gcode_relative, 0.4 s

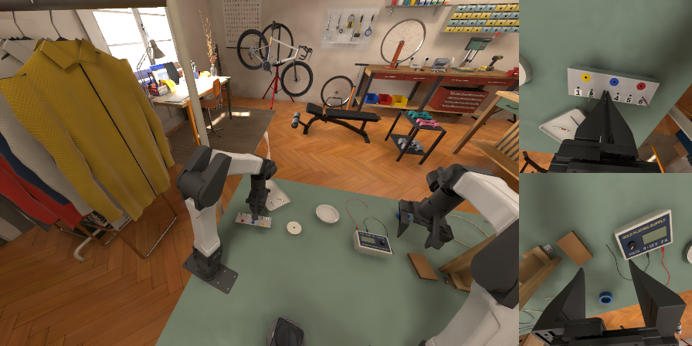R 399 -292 118, 2 1 -100, 4 100 2, 75. L 307 239 41, -1 -1 -100, -23 97 -1, 2. Camera -84 37 655, 69 33 -65, 43 -90 0

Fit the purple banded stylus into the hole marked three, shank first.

T2 G91 G1 X-2.9 Y0.4 Z2.1 A0.1 B0.8 C0.0 S16.9
